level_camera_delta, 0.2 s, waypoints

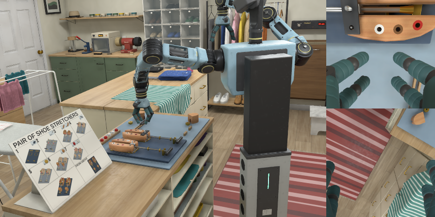R 345 231 2012, 0 100 0, -100 0 -9, 112, tips 19 -66 131, 19 66 131, -19 66 131, -19 -66 131. L -141 623 1723, 1 100 -1, -92 1 39, 30, tips 19 23 131, 19 -23 132, -19 -23 131, -19 23 131. Base. Camera 1605, -2 31 95, 100 5 0

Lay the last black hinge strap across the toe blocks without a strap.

R500500500 L493500597501500501500t500500500i500500500m500501500r500500500 B500500500
